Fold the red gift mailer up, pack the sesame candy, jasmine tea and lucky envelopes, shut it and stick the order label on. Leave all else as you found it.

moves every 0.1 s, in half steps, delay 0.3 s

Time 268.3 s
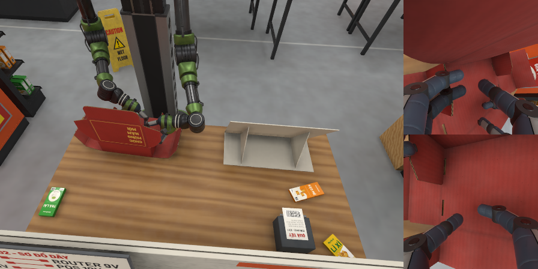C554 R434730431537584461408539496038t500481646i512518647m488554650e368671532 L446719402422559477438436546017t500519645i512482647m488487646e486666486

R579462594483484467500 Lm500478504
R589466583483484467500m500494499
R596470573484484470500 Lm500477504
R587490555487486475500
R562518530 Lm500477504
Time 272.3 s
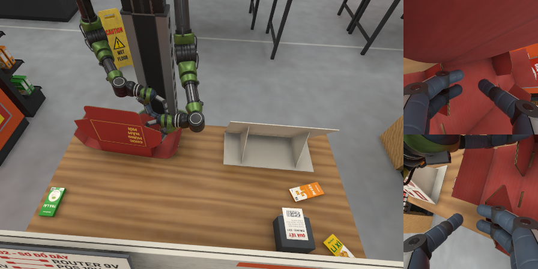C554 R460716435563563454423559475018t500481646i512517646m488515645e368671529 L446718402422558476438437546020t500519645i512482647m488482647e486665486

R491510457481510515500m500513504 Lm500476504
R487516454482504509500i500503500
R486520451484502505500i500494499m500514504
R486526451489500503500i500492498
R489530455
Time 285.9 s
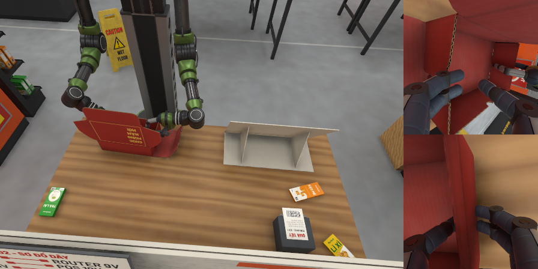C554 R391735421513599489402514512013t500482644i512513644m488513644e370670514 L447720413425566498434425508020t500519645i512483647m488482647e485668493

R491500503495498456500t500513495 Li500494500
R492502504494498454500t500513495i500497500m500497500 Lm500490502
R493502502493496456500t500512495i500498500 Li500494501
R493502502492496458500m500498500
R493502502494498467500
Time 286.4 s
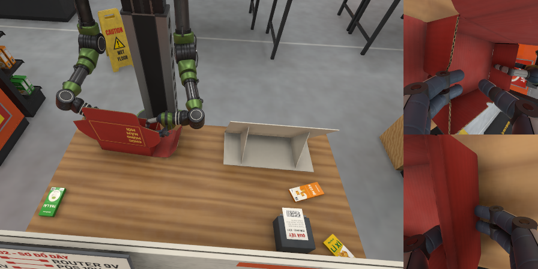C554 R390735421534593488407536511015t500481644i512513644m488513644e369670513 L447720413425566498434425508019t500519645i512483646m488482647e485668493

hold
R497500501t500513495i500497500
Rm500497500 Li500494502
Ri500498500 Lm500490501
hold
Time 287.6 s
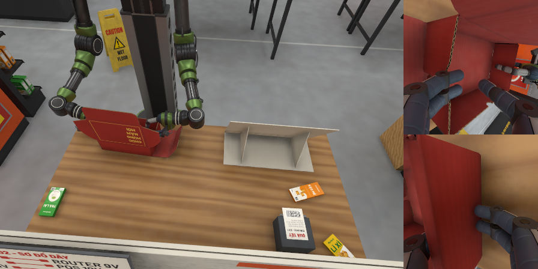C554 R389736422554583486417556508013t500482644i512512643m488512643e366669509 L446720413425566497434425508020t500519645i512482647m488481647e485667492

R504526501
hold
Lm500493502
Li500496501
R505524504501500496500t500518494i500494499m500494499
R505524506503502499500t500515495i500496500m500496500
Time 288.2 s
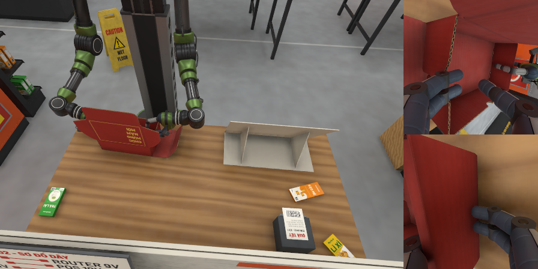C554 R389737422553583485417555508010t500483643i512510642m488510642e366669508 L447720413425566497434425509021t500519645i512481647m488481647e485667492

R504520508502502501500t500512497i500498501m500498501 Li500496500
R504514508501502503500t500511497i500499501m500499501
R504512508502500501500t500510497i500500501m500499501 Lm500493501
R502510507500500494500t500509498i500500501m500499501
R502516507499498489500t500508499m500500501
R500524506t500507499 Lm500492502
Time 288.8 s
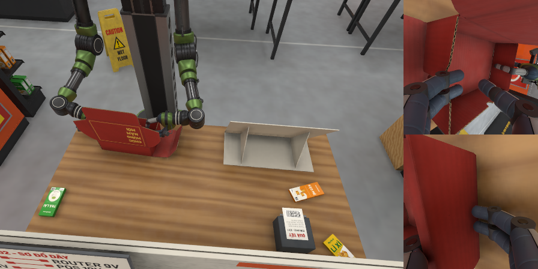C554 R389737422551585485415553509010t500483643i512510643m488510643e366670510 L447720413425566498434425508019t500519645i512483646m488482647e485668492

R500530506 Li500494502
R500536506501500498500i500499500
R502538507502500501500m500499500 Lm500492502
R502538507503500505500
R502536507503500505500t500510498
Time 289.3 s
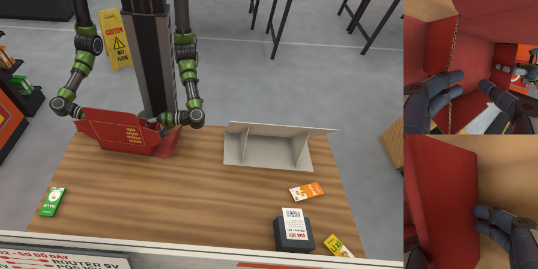C554 R389738422554583485417555508015t500480644i512512644m488512644e366669508 L447720413425566497434425508020t500519645i512482647m488482647e485667492

Rt500507499i500501501m500501501
Rt500505500i500502502m500503502
hold
hold
R502520507501500496500 Li500496501
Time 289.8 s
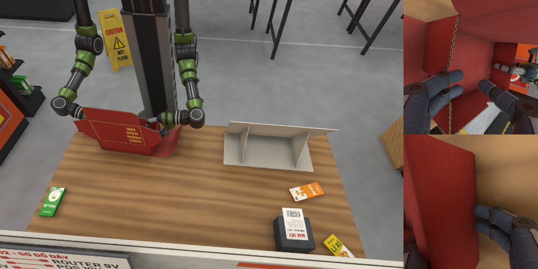C554 R389739421550585485415552509017t500478644i512513645m488511644e366669509 L447720413425566497434425508020t500519645i512482647m488482647e485667492

R502510507502498494500t500508499
R500500506501498490500
R500494506500498487500
R500492506
Ri500499499m500499500
hold
R499500504i500496498m500496498
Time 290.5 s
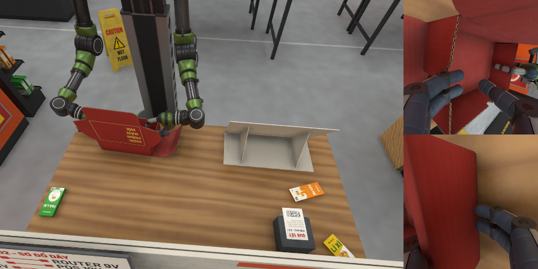C554 R390738422553583486417555509018t500480645i512515646m488514645e366670509 L447721413425566498434425508019t500519645i512483646m488482647e485668493

R499506502 Li500494502
R499512502t500505499i500495499m500494498
R499516502t500506498i500495498m500494498 Lm500491502
R499522502t500507498i500494498m500493498 Li500494501
R499526502t500508498 Li500494501
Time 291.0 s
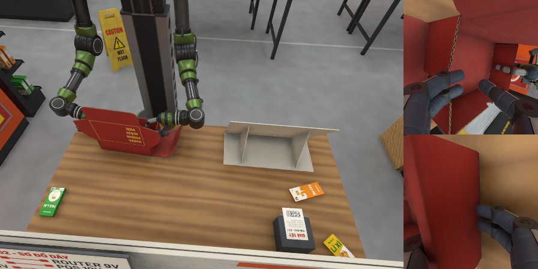C554 R390737422555583486418556508017t500481644i512516645m488515645e366669509 L447720413425566498434425508019t500519645i512483647m488482647e485668493

R499528502t500511497m500495499
hold
hold
hold
hold
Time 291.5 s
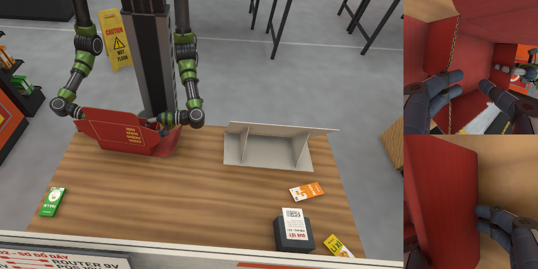C554 R389738422554583486417555508016t500480644i512514645m488513645e366669508 L447720413425566497434425508020t500519645i512482647m488482647e485667492

R501516504501500498500t500505499i500498500m500498500 Lm500493502
R503504505501500503500t500501500i500500501m500500501
R505494506504502514500t500499500i500502500m500502500
R507486504504502527500t500499500 Li500495501
R508488502505502537500i500502500m500502500
R508490502507504544500i500501500m500501500
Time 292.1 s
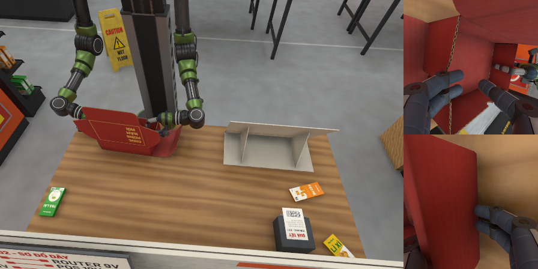C554 R389738422552584486416553509017t500479644i512514645m488513645e366669509 L447720413425566498434425508020t500519645i512482647m488482647e485667492

R506496502506504546500 Lm500492501
R506500500506504546500 Li500493502
R504502499504502533500
R503500499502502520500
Li500493502m500492502
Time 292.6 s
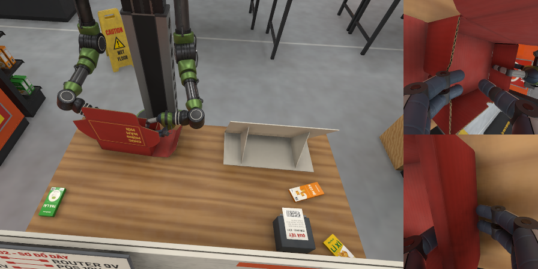C554 R390737423524596490404526513021t500478644i512516645m488515645e369670515 L447721413425566498434425508019t500519645i512483646m488482646e485668493

hold
Li500492502
Rt500502499
hold
hold
R497502501
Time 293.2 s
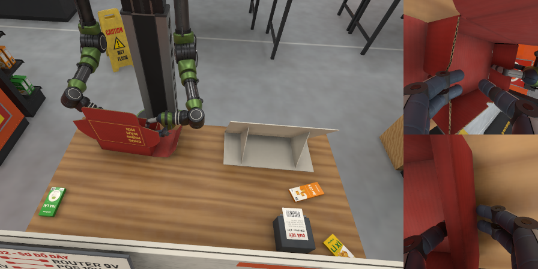C554 R390737422516598490402517514021t500478644i512516645m488515645e370670515 L447720413425566498434425508020t500519645i512483647m488482646e485668493

hold
hold
Rt500501500 Lm500493502
Li500492502
hold
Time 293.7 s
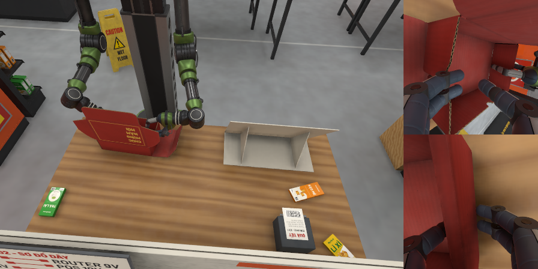C554 R390737422516598490402517514020t500479643i512516645m488515645e370670515 L447720413425566498434425508020t500519645i512483647m488482646e485668493

hold
Rt500496502i500499502m500499502
R497500501 Lm500493502
R497500501499500497500i500498501m500498501
R497500501499500496500i500496500m500496500 Li500491501
Ri500495500m500495500 Li500491502
R499500502500500494500i500495500
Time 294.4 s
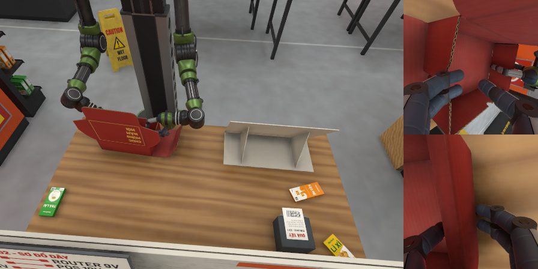C554 R390737422516598490403517514023t500475645i512515647m488515647e370670515 L447720413425566498434425508020t500519645i512483647m488482647e485668493

R499498502498498493500i500495500m500500501
R499498502499498491500t500510497i500494497m500494497
R499498502499500491500t500519493i500488494m500487494
Rt500525489i500482490m500481490
R502498501499500497500t500517492i500483491m500483491
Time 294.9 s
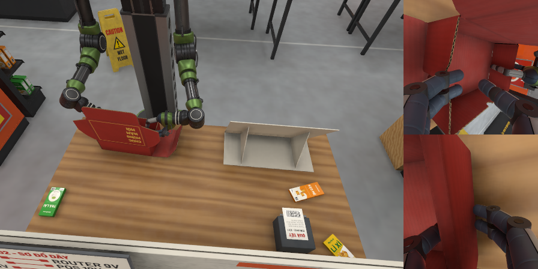C554 R390737423520597490403522513019t500475645i512511647m488512647e369670515 L446720413425566498434425508020t500519645i512482647m488482647e485668493

Rt500515494i500483492m500482492 Lm500494502
Li500492502
hold
R502498501499500491500t500513495i500485493m500485493
R501498503497500478500t500512496i500486494m500486494
R501498504496500467500t500511496i500487494m500487494
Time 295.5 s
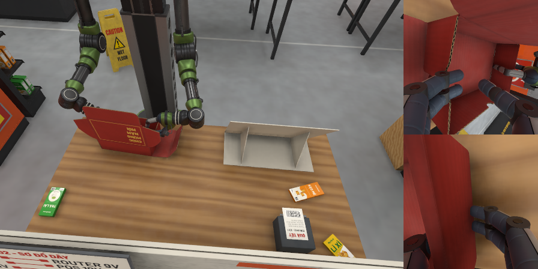C554 R389737423522597489404524513005t500485642i512507644m488507645e369670515 L446720413425566498434425508020t500519645i512482647m488482647e485668493

R499498504494498460500i500488495
R499496502492498458500m500488495 Lm500494501
R497496501491498455500t500511495i500489495
R497498501491498462500t500511496i500487494m500487494
R497506501494498473500 Lm500493501
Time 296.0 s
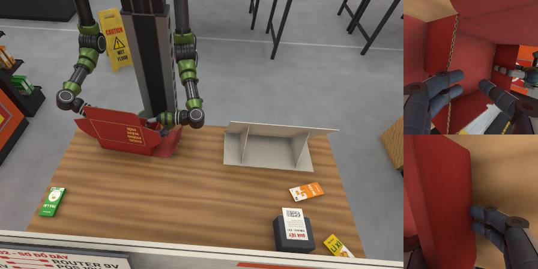C554 R389737423538592488409539512007t500483644i512507645m488507645e368670514 L446720413425566498434425508020t500519645i512482647m488482647e485668493

R497514501t500510496i500483492m500483491
R498522499
R500528500
R500532500t500514495i500486494m500486494
R500534500
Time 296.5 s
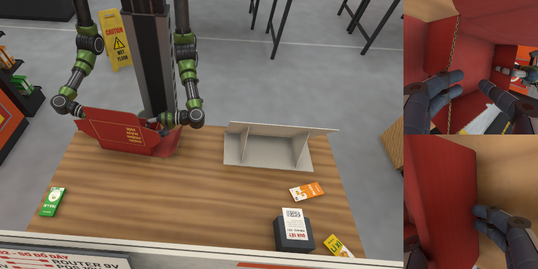C554 R389737423552584485416554510012t500481643i512510646m488510646e366670511 L447720413425566497434425508020t500519645i512482647m488482647e485667492

R502536501 Lm500494501
R502538501 Li500494501
hold
Li500495501
hold
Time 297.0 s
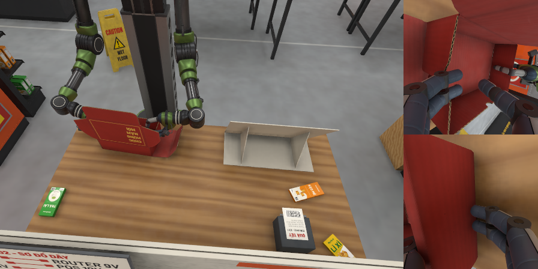C554 R389738423552584485416553510012t500479642i512508645m488508645e366669510 L447720413425566497434425508021t500519645i512480647m488482646e485667492

Ri500489496m500489496
Li500496501
hold
hold
R504528501499500489500 Li500497501m500493502
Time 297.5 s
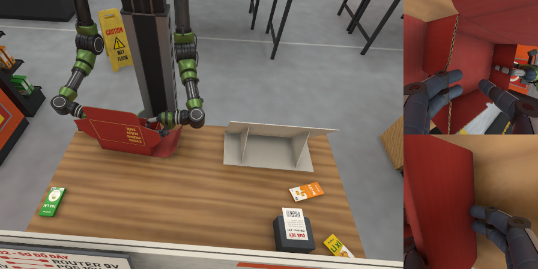C554 R389738423552584485416553510012t500478642i512508644m488508644e366670510 L447720413425566497434425509020t500519645i512480647m488482646e485667492

R506524502t500522494i500485494m500485494
R506522502t500523493i500484494m500484494
R506522502i500484493m500483493
R506524502499500491500i500483493
R506528502500500494500
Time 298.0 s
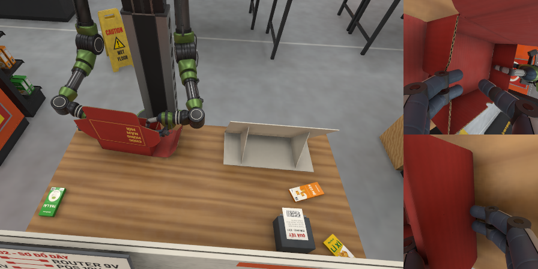C554 R389738423552584485416553510012t500479642i512508644m488508644e366670510 L447720413425566497434425508020t500519645i512481647m488483646e485667492

R506530502 Li500497500
R506534502
hold
Lm500492503
hold
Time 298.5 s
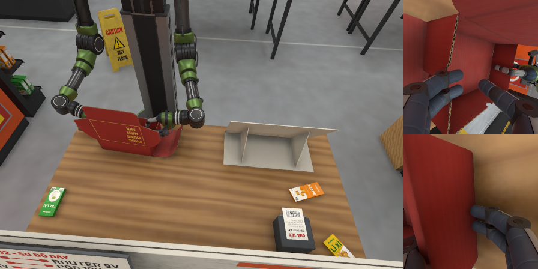C554 R389738423550585485415552511011t500480642i512508645m488508645e366670511 L447720413425566497434425508020t500519645i512481647m488483646e485667492

Li500498501
Lm500492502
hold
R506532502t500518495i500486495m500486495
R503528503t500515497i500489496m500488496
R503522503t500513498i500490497m500490497 Li500499500
R503518503t500512498i500491497m500491497 Lm500491501
R503516503499498489500t500511498i500492497m500492497
Li500498501
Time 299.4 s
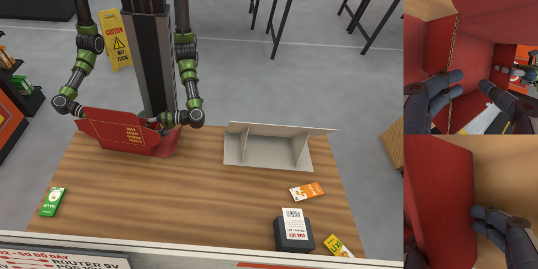C554 R389738423550585485415552511011t500480642i512508645m488508645e367670511 L447720413425566497434425508020t500519645i512481647m488483647e485667492

R503520503500498487500t500510499i500493498m500492498
R503524503m500492498 Lm500490502
R503528503t500510498
R503532503t500510498m500492497
R503536503500500494500
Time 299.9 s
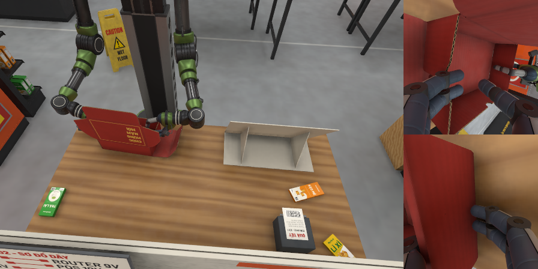C554 R389738423552584485416554510014t500478643i512509645m488509645e366670510 L447720413425566498434425508019t500519645i512482647m488483646e485668492

R503536505i500493498 Lm500490502
R503536505501500496500m500493498
hold
Rt500509499i500495499m500495499
Rt500506501i500498500m500498500
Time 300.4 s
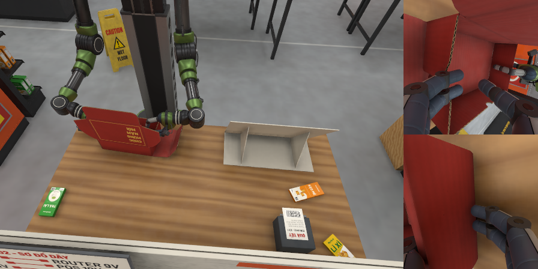C554 R389738423552584484416554510015t500476643i512509645m488509645e366670510 L447720413425566498434425508020t500519645i512482647m488482646e485667492

hold
hold
R507518504501498496500t500506499i500499500m500499500
R510502503502498501500t500502499m500499500 Li500498500
R511492504505498512500t500501499i500501500m500501500 Lm500490503
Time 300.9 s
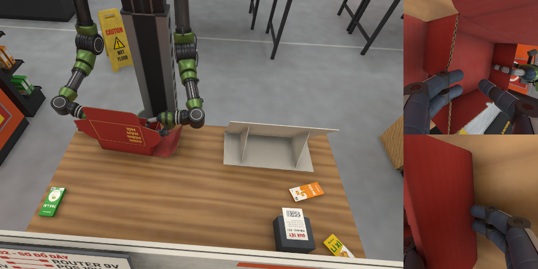C554 R389739423552584484416554510019t500472645i512508645m488508645e366670510 L447720413425566498434425508020t500519645i512482647m488482646e485667492

R512486502507500525500t500499500i500502500m500502500
R512486502507502538500
R512490502507504544500t500499500i500500499
R510498503508504549500t500502500 Li500494502
R508502501506504546500t500505500i500498499 Li500494502m500492502
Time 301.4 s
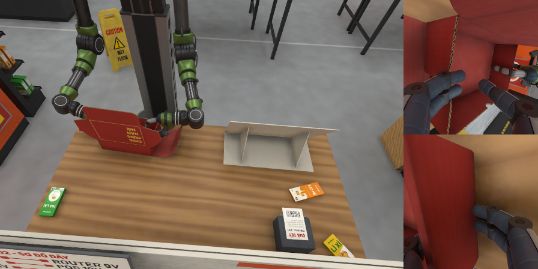C554 R390737423543590487411544511022t500472644i512512646m488512646e368670513 L446721413425566498434425507019t500519645i512485646m488481647e485668493

R504502499504502533500t500507500m500498499 Li500494502
Li500494502
Ri500497499m500497499 Lm500493501
R499500502501500503500 Li500493501
hold
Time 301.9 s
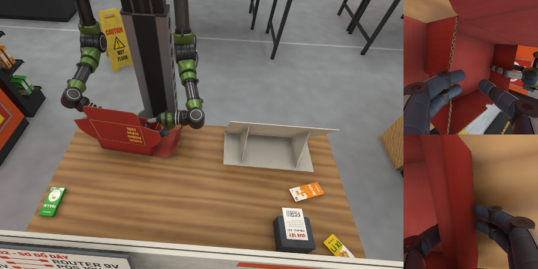C554 R391737423517598490403518514017t500478644i512512645m488512645e370670516 L446720413425566498434425508020t500519645i512484646m488481647e485668493

Ri500497499 Lm500494501
Li500492502
R502500501t500499501i500501501m500501501
Rt500502501i500503501m500503501
R499500502i500503501 Lm500495501
Rt500503501 Li500492502
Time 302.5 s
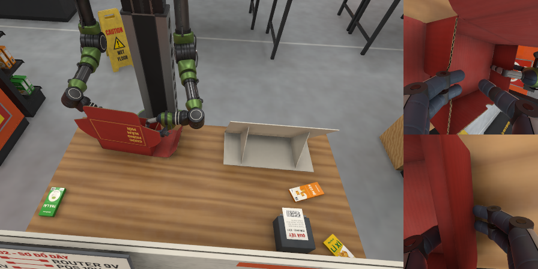C554 R390737423516598491403517514015t500479644i512511645m488511645e370670516 L446720413425566498434425508020t500519645i512483646m488481647e485668493

R497500501499500497500t500504500
R497500501498500493500t500504500 Li500491502
R497500501497500491500t500505500 Li500491503
R497500501497500489500t500504500
R497500501496500486500t500499500
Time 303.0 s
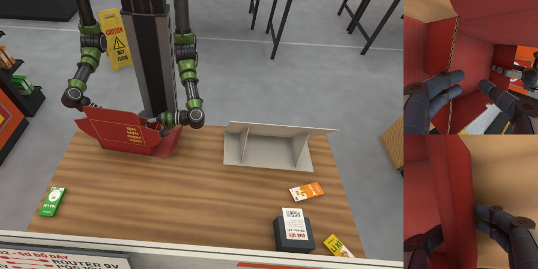C554 R390737423517598490403518514013t500483645i512514646m488514646e370670516 L446721413425566497434425508020t500519645i512483646m488481647e485668493

R497500501496498480500t500506498i500495499m500496499 Li500491502m500495501
R496500501496498473500t500514493i500489496m500489496
R495498503496496467500t500522488i500483492m500483492 Lm500495502
R495498503494498465500t500521488i500483492m500484492
R495496503493498462500t500522488m500484493 Lm500496502
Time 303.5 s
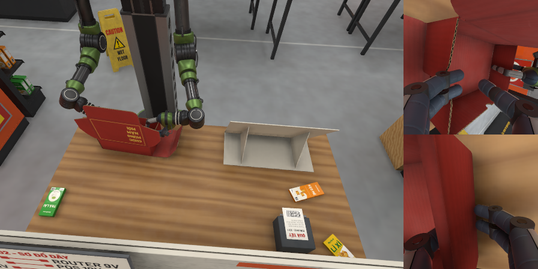C554 R390737423528595488405530513007t500488645i512511646m488511646e369670515 L447720413425566497434425508020t500519645i512482647m488482646e485668493

R496494501493498462500m500485494
R496494501493498468500
R497492501495498477500m500483493 Lm500495501
R497494501
hold
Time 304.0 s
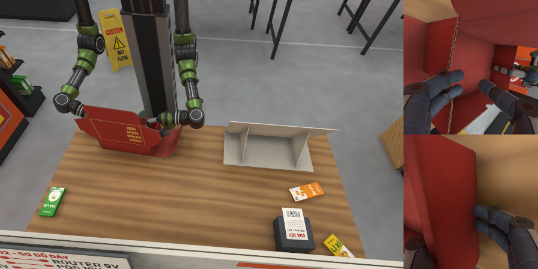C554 R390737423547587486413549511008t500487644i512512645m488512645e368670513 L446721413425566498434425508019t500519645i512482647m488482647e485668493

Rt500522488i500480491m500480491
Li500491501
Rt500516493i500485495m500486495
R499496504497500491500t500505498i500496499m500496499
R500496506496500492500t500499500i500501500m500501500 Li500490502
R500496506496502501500t500498500i500502500m500502500
R503496505499502510500t500497500i500503500m500503500 Lm500494500
R503498503504502527500t500496500i500504500m500504500
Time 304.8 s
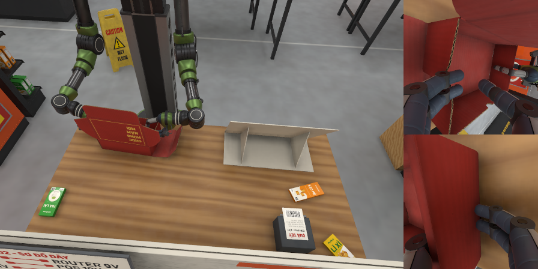C554 R390737423551585485416553510011t500487645i512514647m488514646e367670512 L447721413425566498434425508019t500519645i512482646m488482647e485668493

R506498502507504538500t500493500i500505500m500505500
R506500500509504545500i500504500m500504500
R506500500508504547500m500503500 Lm500495502
R506502500508504549500
R506502500508504549500i500501500
